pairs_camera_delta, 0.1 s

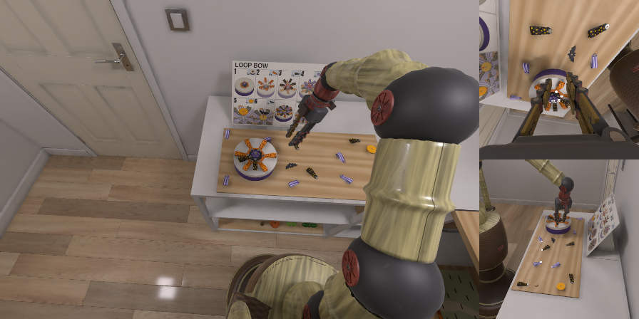R 214 -89 847, -28 59 75, 37 79 -49, 32. Base. Camera 849, 0 -50 -86

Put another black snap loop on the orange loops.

position x=+56 y=-8 z=+16 rotation rx=+0.9 ry=+3.3 rz=-0.2 | base forward=+0 left=+0 turn_left=+0.0
